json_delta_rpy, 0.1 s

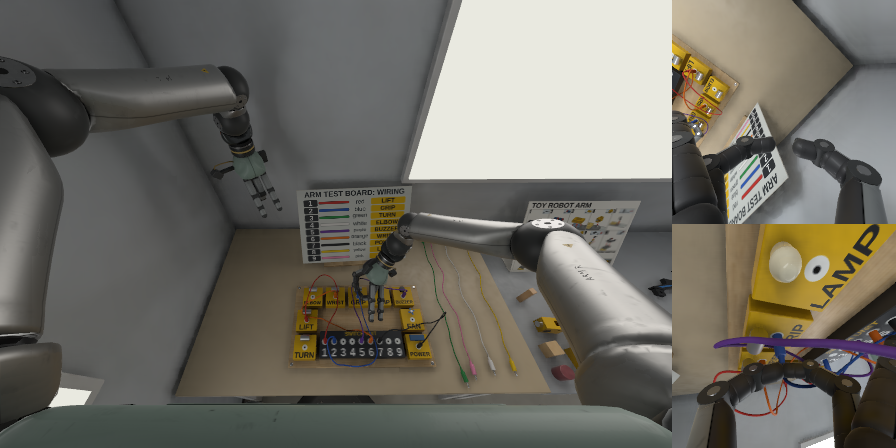R 456 -72 68, -36 52 -78, -89 -44 12, 0, tips 0 -8 128, 23 104 128, 0 4 130, -23 104 128. L 658 239 340, 0 -1 -100, 82 57 0, 16, tips 0 18 129, 23 -103 129, 0 -16 131, -23 -103 129. Base. Head 0 49. Camera 134 1 802, 66 0 -75, 0 -100 0

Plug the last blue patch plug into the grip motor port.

{}
